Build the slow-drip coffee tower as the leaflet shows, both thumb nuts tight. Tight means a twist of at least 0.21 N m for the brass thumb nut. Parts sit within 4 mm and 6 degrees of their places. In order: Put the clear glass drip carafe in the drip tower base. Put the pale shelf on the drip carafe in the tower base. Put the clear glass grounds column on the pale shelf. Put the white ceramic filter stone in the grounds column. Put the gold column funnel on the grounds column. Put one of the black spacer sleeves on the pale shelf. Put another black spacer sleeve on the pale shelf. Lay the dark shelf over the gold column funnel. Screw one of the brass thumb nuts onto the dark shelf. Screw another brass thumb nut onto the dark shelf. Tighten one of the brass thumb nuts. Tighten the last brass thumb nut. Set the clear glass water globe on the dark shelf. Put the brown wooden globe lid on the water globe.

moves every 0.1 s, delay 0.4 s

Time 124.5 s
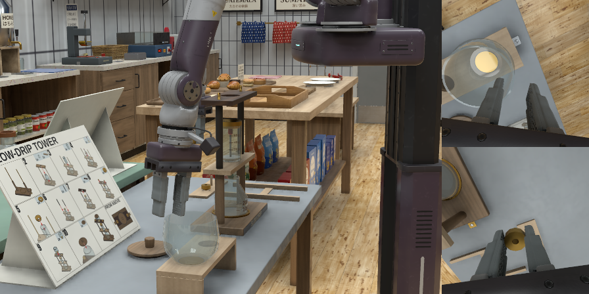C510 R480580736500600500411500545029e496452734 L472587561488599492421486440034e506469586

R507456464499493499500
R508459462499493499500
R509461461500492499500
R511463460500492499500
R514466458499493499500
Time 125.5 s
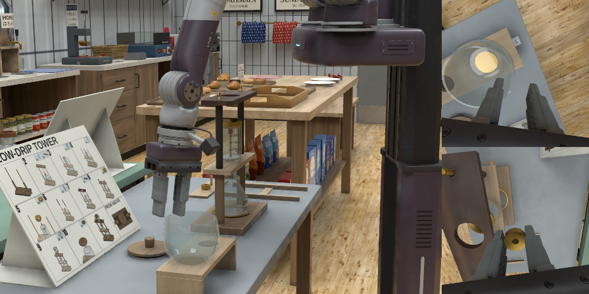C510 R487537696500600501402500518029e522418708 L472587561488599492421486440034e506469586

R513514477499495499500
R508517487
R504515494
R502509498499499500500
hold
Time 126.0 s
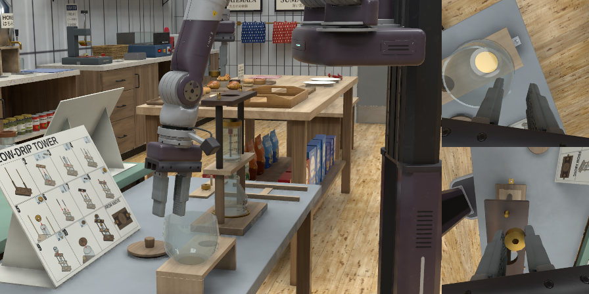C510 R497535676500600501400500506029e527419697 L472587561488599492421486440034e506469586

hold
hold
hold
R500502502
R500505502
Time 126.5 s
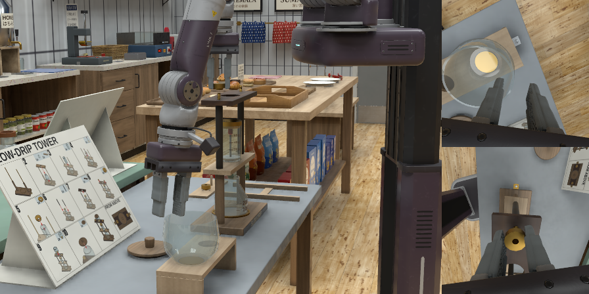C510 R498540674500600500400500504029e525422695 L472587561488599492421486440034e506469586

R500507501
R501507501
R501507501
R501507501
R501504501
hold
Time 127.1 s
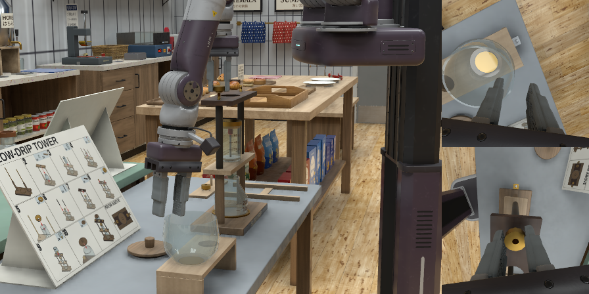C510 R498543674501600501400501504029e523424694 L472587561488599492421486440034e506469586

hold
R501500501500500500515
hold
hold
hold
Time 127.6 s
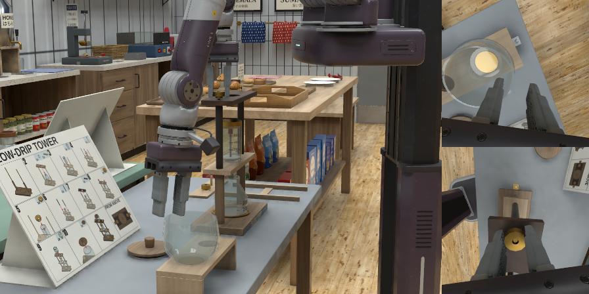C510 R498545674500600501400500504029e522425693 L472587561488599492421486440034e506469586

R502494501
R501486502
R500481502500499500500
R500481504500497500500
R499483507500495500500
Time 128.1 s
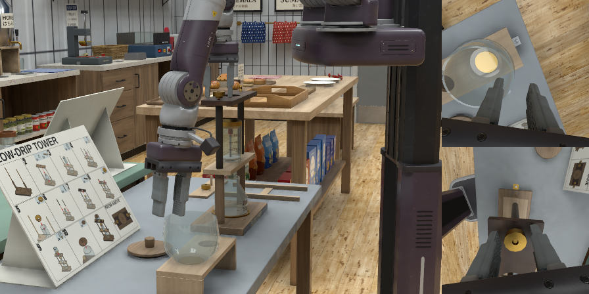C510 R498545674501600501400500504044e523425693 L472587561488599492421486440034e506469586

R497484512500493500500
R494485519500489500500
R491488528500486500500
R488494537500483500500
R486503545500479500500
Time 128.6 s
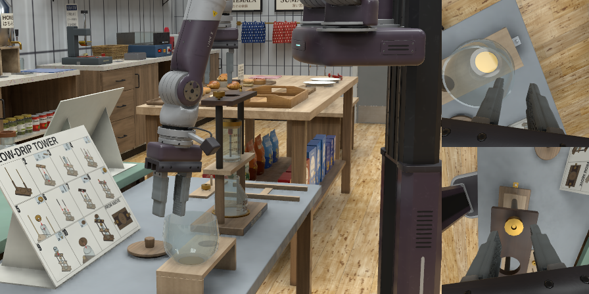C510 R497535676500600500400500497044e527418698 L472587561488599492421486440034e506469586

R486512551501477501500
R487518553501476501500
R489523552501475500500
R491526550501476500500
R493529550501476501500
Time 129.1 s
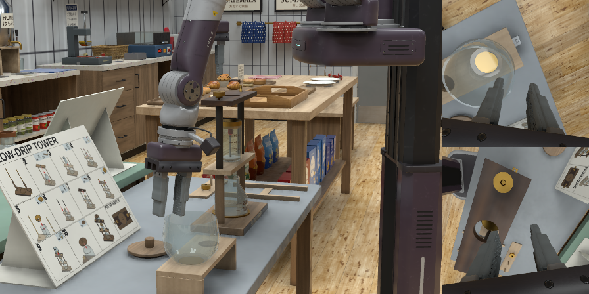C510 R490535696500600499407500463044e523417710 L472587561488599492421486440034e506469586

R495531549501476501500
R497534548501476501500e474526529 Le501501500
R498536547501476501500
R499538546501476501503
R500539544501476501500
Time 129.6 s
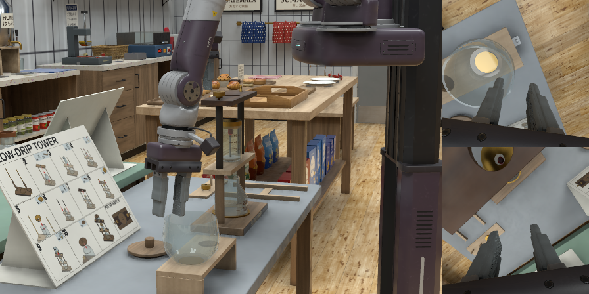C510 R485549722501600499432500427044e511427725 L472587561488599492421486440034e506469586

R502540542502477501500
R503542541502477501500
R504544539501477501500
R504545537501477501500
R505546535501477501500
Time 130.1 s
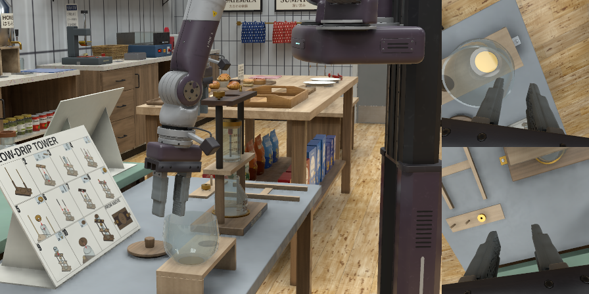C510 R484569745501600499470499405047e501444742 L472587561488599492421486440034e506469586

R506548533501477501500
R506549530501478500500
R506550527501478500500
R505547522501480501500
R503541516501483501500
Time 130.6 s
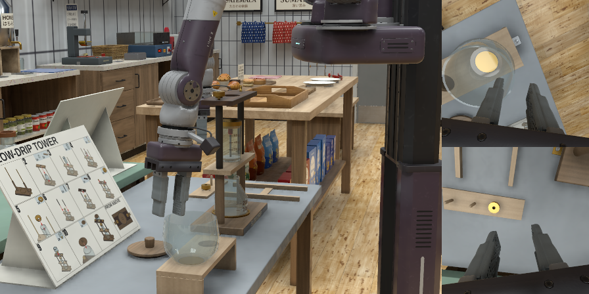C510 R485594764501600499512499401047e499468759 L472587561488599492421486440034e506469586

R502533510501488501500
R502524504501493501500
R502514501
R501506501
hold
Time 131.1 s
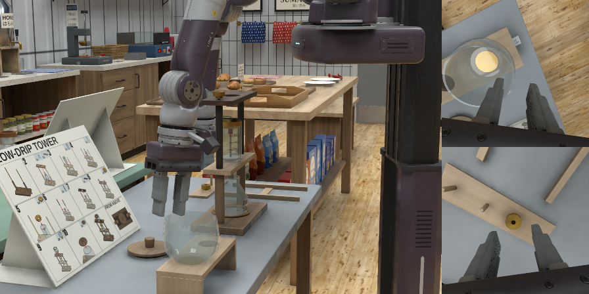C510 R487617774501600499544498410047e503492765 L472587562488599492421486440034e506469586

hold
hold
R501504499
R501508499
R501510499500499500500
R501510500
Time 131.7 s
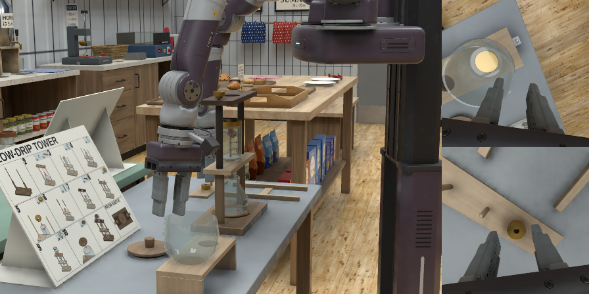C510 R487621774501600500546499411047e503496765 L472587561488599492421486440034e506469586

R501510499
R501509499
R501505499
R501501500
hold
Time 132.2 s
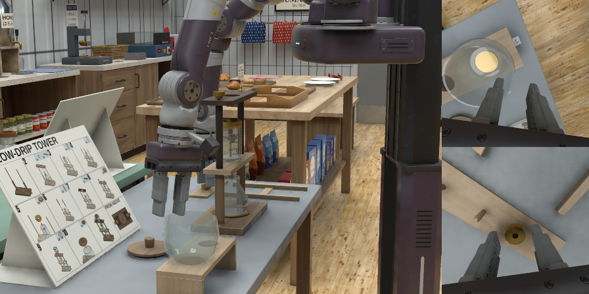C510 R487626774501600500547499412047e504502764 L472587561488599492421486440034e506469586

R501499500500500500475
hold
hold
hold
hold
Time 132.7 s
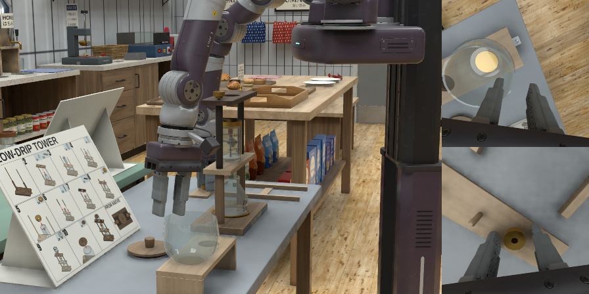C510 R487628774501600500547499412047e505503764 L472587561488599492421486440034e506469586

R501495500500500500492
R501491501
R501489501
R500489500
R501493500
R501497500
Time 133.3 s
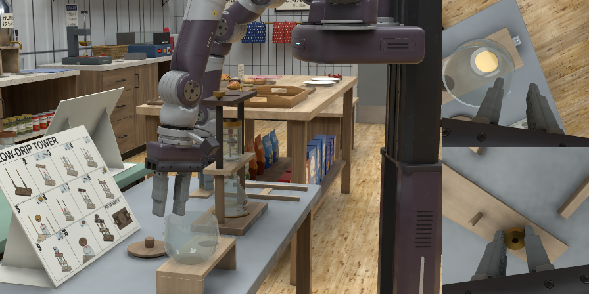C510 R487627774501600500547500412028e504502764 L472587561488599492421486440034e506469586

hold
hold
R502493497500495501500 L503495505500495500500
R503485494500490501500 L505490510501489500500
R503476491500484500500 L505484516501483500500
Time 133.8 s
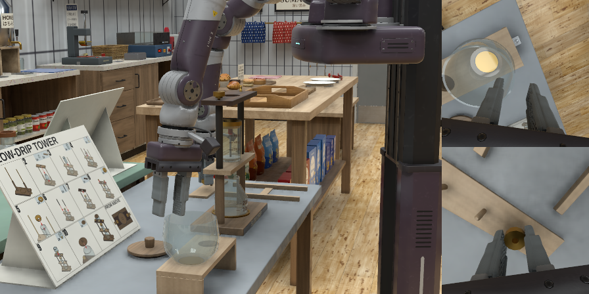C510 R487623774501600500547499412028e504499765 L472587561488599492421486440034e506469586

R504469488500479499500 L507479522501478500500
R505460486500473499500 L508474529501472499500
R507453484499469500500 L509471534501468499500
R508449483499467500500 L510469537502466499500
R508448483499467499500 L511469538502465499500
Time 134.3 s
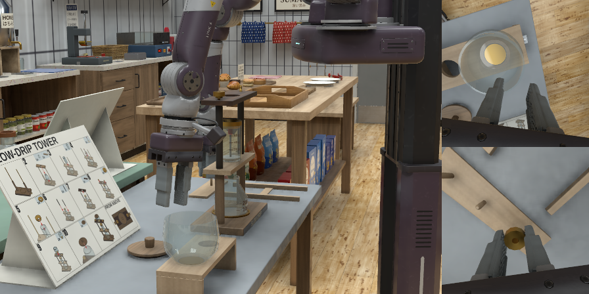C510 R489614770500600500565500424028e502488763 L474581568490599490438486423034e505462591

R507448482499467499500e509450483 L511469539502464499500
R508448482500468499500 L510469540503464499500
R509448481499469499500e514451481 L511469541503464499500
R509448481499469499500e516451481 L510469541503464500500e505485515
R510449480499469499500 L510471542503464500500
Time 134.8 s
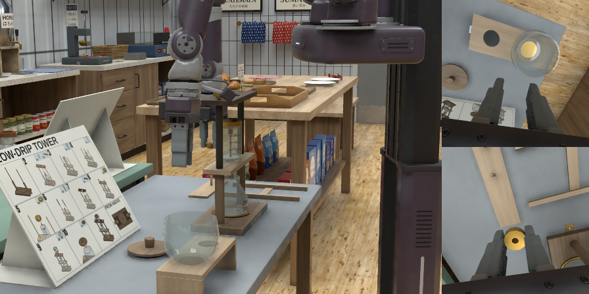C510 R492588761500600500597500474028e501461757 L478565587497599489495489401034e507445606

R510449479500470500500 L510470544502465500512
R512451477500470500500 L511471545502465500500
R513452475499469499500 L510471545503464500500
R515454472499469499500 L510472546503464501500
R516457469500468499500 L510473548502464501500
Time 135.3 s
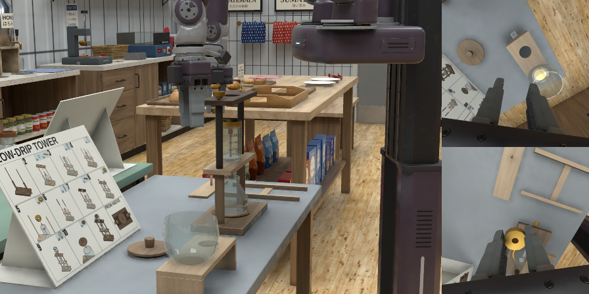C510 R496560751500600500595500530028e511434746 L483549610502600493558493419047e514430621

R519464467500468499500 L511475549502465501500
R520472466499469499500 L511476550502465501500
R520484467499472499500 L511479551502465501500
R518495471499475499500 L510482552502465501500
R514505476499478499500 L510488552502466501500
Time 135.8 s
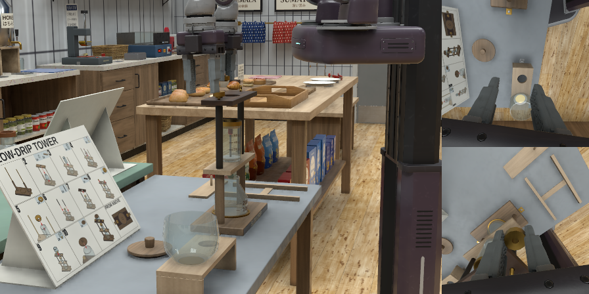C510 R504537736500600501563499578028e528414733 L488535635502600497596497471046e524419635

R511512481499482500500 L510494551502467502500
R507515488499488500500 L509503544501470501500
R503513494499494500500 L507510535501474501500
R501508497 L505515525501477501500
R501502499 L504518516501480500500
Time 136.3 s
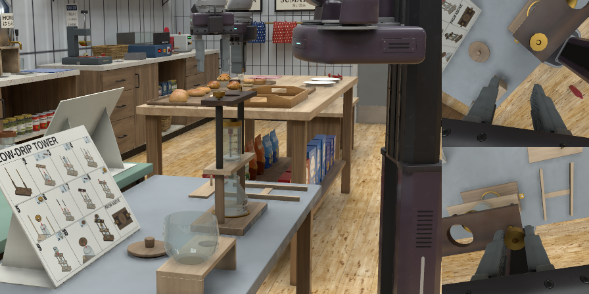C510 R513536723500600501524499597028e533412724 L494527662500600500594500534046e532414646

L503517509501487500500
L502514504501494501500
L501508501501498501500
hold
hold
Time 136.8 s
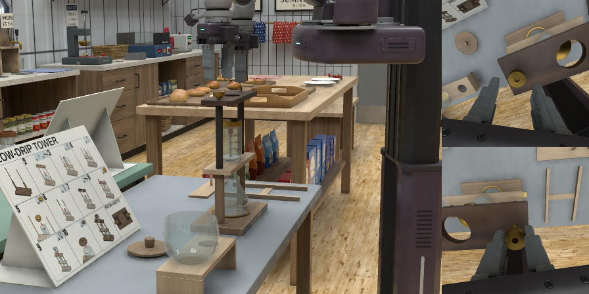C510 R513540721500600500519500598028e529414723 L496535674499600500574501567046e529420655

hold
hold
hold
L501499498
hold
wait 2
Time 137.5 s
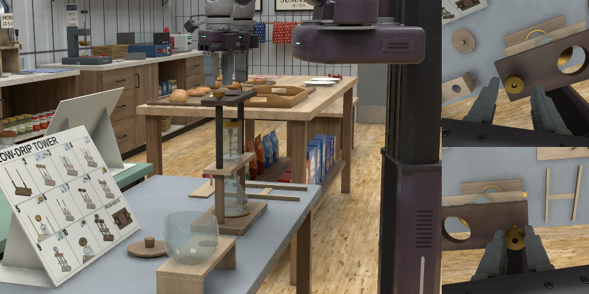C510 R513540721500600500519500598028e529414723 L496537675498600501573501568046e528421656

R500502499 L502504499
R500506499501499500500 L502509499
R500507500 L501511499
R500507500 L500510500500500500500
R501507500 L501509499
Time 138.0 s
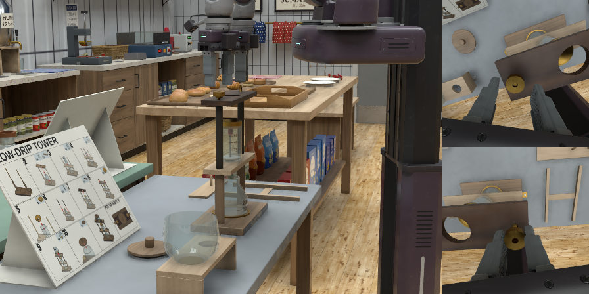C510 R513540721501600500519500598028e529415723 L496538674498600501573501568046e528421656

R501507499 L502509499
R501504499 L502505499500500500500
hold
hold
L501499500500500500475
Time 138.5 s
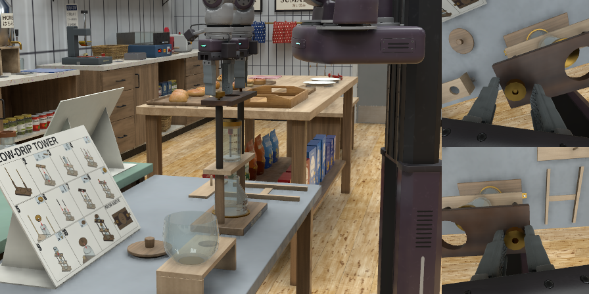C510 R513545721501600501518499598028e525419722 L496544674499600501573500568046e525425657

hold
hold
hold
hold
L502499500500500500492
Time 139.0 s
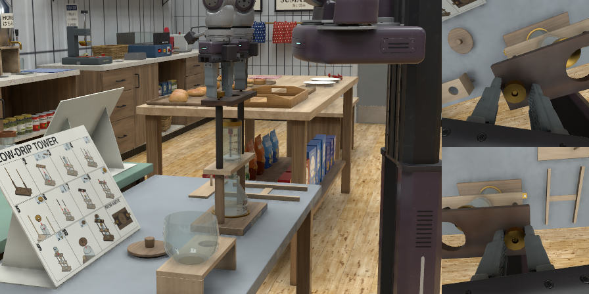C510 R513545721501600501518499598028e525419722 L496544674499600500573500568029e525425658

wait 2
R501500499500495500510 L502499500500501500510
R501500499500494500492 L502499500500505500492
R501499500500515501483 L501499499500523500500
R501499500500540501500e508501501 L501500499500543500500
R501499500500552501500 L502500500500553500500
R501499500500555501492 L502500500500555500500
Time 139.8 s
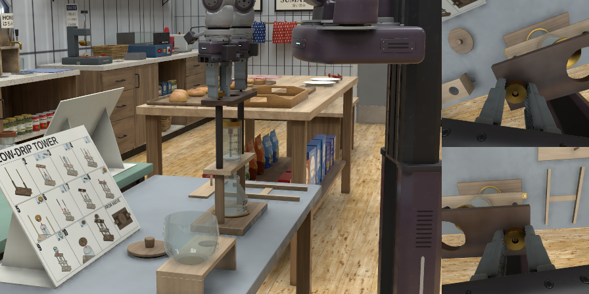C510 R513545721501600501514499599038e524419722 L496544674499600500574500567039e525425658

R501498500500555500500 L502500500500555500492
R501498500499554500500 L502500500500555500500
R501498500499555501500e503499501 L502500500500555500500
R501498500500555501500e505501501 L502500500500555500500e499501500
R502498500500555500500 L502500500500555500500
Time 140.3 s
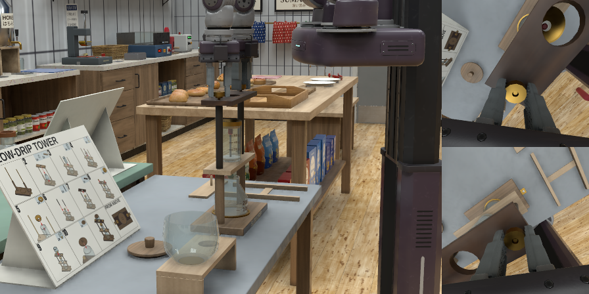C510 R513545721501600501579499561028e527420723 L496544674499600500600501491029e525426657

R502498500500555500500 L502500500500555500500
R502498500500555501500 L502500500500554500500
R502498500500555501500 L502500500500554500500
R502498500500554500500 L502500499500555500500
R503498500500554500500 L502500499500555500500
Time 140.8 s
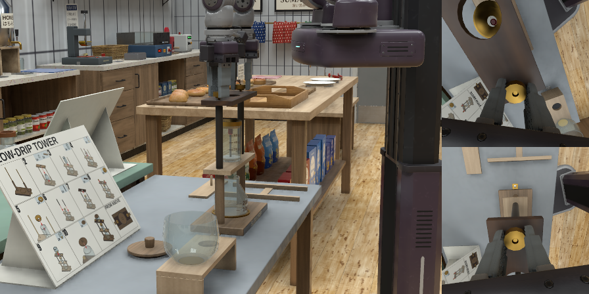C510 R513545721501600500593499464028e529420723 L496544674499600501544501410029e525425657

R503498500500555500500 L502500499500554500500
R503498500500555500500 L502500499500554500500
R503498499500555500500 L502500499500555500500
R503498499500555500500 L502500499500555500500
R503498499500555501500 L502500499500555501500
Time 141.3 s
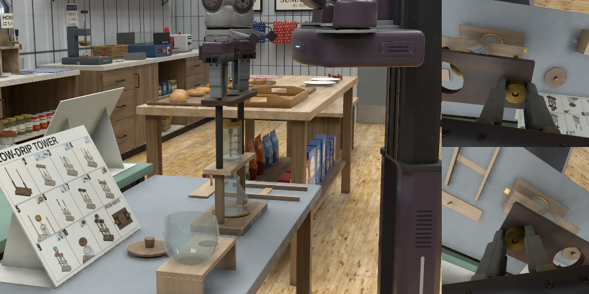C510 R513545721500600500519500402028e529420723 L496544674499600501447500415029e525426657

R503498499500554501500 L502500499500555501500
R503498499499554500500 L502500499500554500500
R503498499499555500500 L502500499500554500500
R502498498500555501500 L502500499500555500500
R502498498500555501500 L502500499500555500500
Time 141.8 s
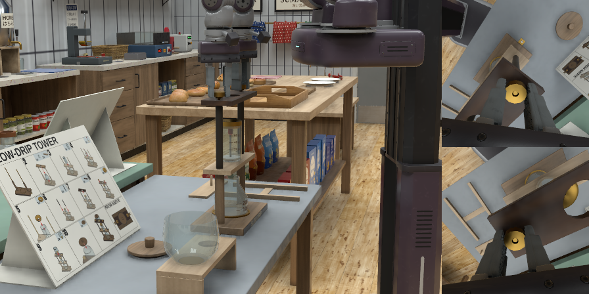C510 R513545721500600501426501432028e530420723 L496544674499600501400499501029e525426657

R502498498499555501500 L502500499500555501500
R502498498499554501500 L501500499500554500500
R502498498500555501500 L501500499500555500500
R501498499500551501500 L501500499500551500500
R501498499500532501500 L501500499500532500500
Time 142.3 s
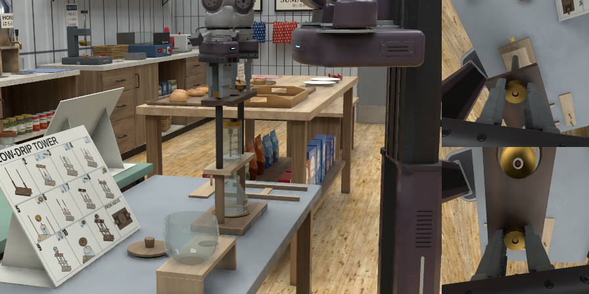C510 R513546722501600501404501527028e530420723 L496544674499600500448499585029e525426657

hold
R501498499500502500500 L501500500500502500500
hold
hold
R501499499
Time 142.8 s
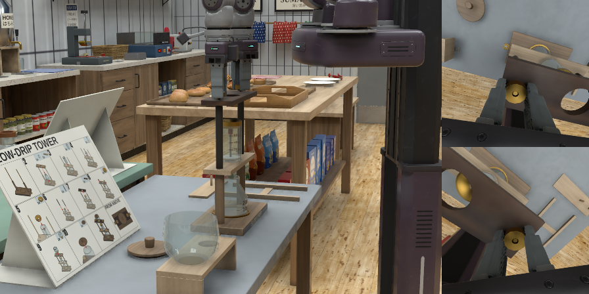C510 R513546721501600500452500587028e530421723 L496544674499600500524500597029e525426657

hold
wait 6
R501499499500496500510 L501500500500496500510
R501499499500478500509 L501500500500477500508
R501499499500458500500 L501499499500456500500
R501499499500448500500 L501498499500447501500
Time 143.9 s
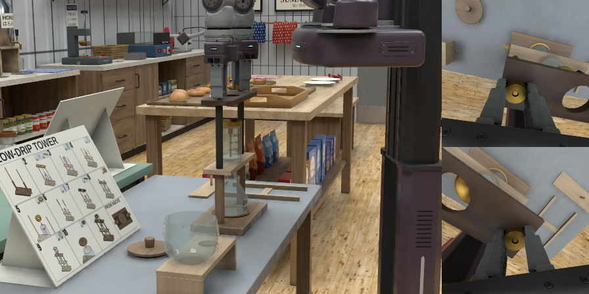C510 R513546721501600500452500588028e530421723 L496544674499600500525500597029e525426657

R501499499500446500500 L501499500500445501500
R502499500500446500500 L501499500500445500500
R502499500500446500500 L501499500500445500500
R501499500500446500500 L501499500500446500500
R501500499501446500500 L501500499500446500500
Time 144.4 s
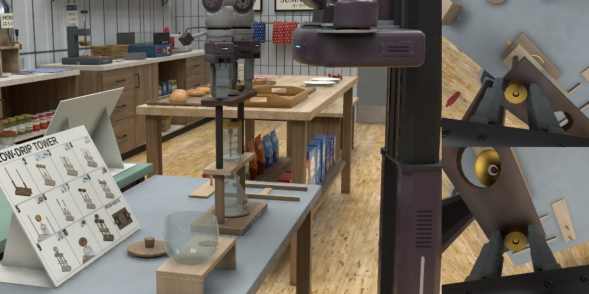C510 R513545721501600500406500534037e530420723 L496544674499600500453499588037e525426657

R501500499501446500500 L501500499500445500500
R501499500500446500500e496499500 L501499499500445500500
R501499500500447500500 L501499500500446500500
R501499500500446500500 L501499500500445500500
R501500500500446500500e495499499 L501499500500445500500
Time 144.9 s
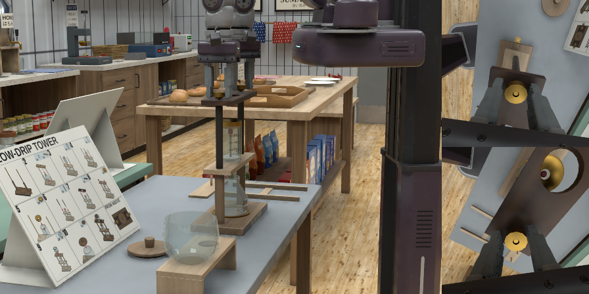C510 R513545721500600501421501439037e528420722 L496545674499600500400499507037e525426657

R500500499500446500500 L501499499500445500500
R501499499501446500500 L501499499500446501500
R501499500501446500500 L501499500500446501500
R502499500500446500500 L502500500500445500500
R501499500500447500500 L501500500501445500500
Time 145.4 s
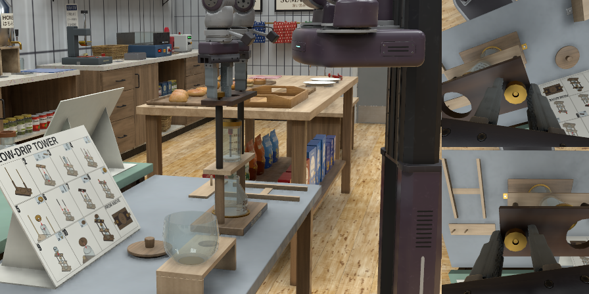C510 R513546721500600500509500400037e526419723 L496544674500600500442500418037e525426657

R500500499501447500500 L500499500501445500500
R501499499501447500500 L501499499500446500500
R501498499500447500500 L502499499500446500500
R501499500500447500500 L502499500500445500500
R501500500501447500500 L501499500500445500500
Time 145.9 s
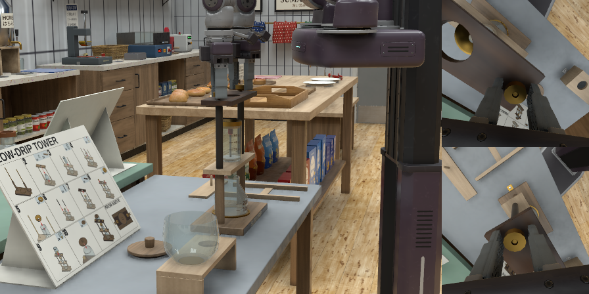C510 R513546721500600500589500455037e522419722 L496545674499600501539501408037e525426657

R501499500501447500500 L501500500500446500500
R500498499500446500500 L501499499500446501500
R501499499500447500500 L501499499500445501500
R502500500500447500500 L501499500500445500500
R501499500500454500484 L501500500500453500485
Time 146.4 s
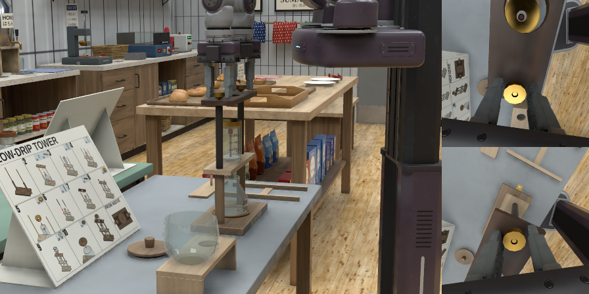C510 R513545721501600501586499551037e522419722 L496545674500600500599500485037e525426657

R501499500500492500500 L501499500500491501500
R501499499500532501500 L502499499500531500500
R501499500500552501500 L502499499500551500500
R501499500500556500500 L502499499500555500492
R501499500500556500491 L502499499500556500500
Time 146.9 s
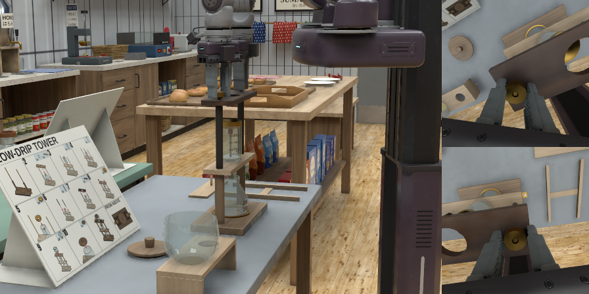C510 R513545721501600500530499595029e521419722 L496545674499600500583500556028e525426657

R501499500500555501500 L502499499500555500500
R501499500500555500500 L502499499500555500500
R502499500500555500500 L502499499500555500500
R502499500500556501500 L502499499500555500500
R502499500500556501500 L502499499500554500500
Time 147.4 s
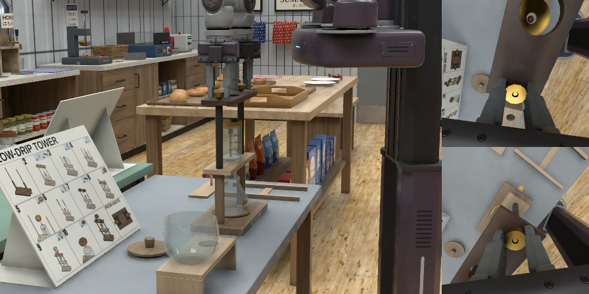C510 R513545721501600501596499528029e522419722 L496545674499600500592501462028e525426658

R502499500500555500500 L502499499500554500500
R502499500500555500500 L502499499500555500500
R502499500500555500500 L502499499500555500500
R503499500500555501500 L502499499500555500500
R503499500500555501500 L502499499500554500500
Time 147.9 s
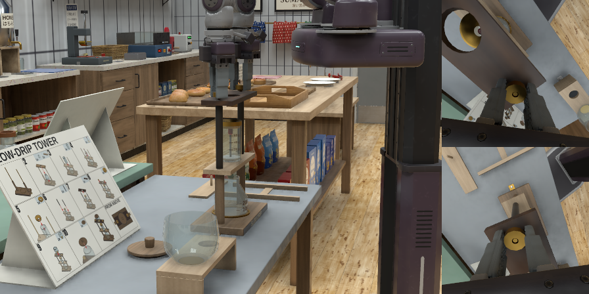C510 R513546721501600500574500433029e522419722 L496545674499600500516501401028e525426657

R503499500500555500500 L502499500500554500500
R503499499500555499500 L502499499500555500500
R503499499500555499500 L502499499500555500500
R503499499500554500500 L502499500500555500500
R503499499500555500500e500500500 L502499500500555500500
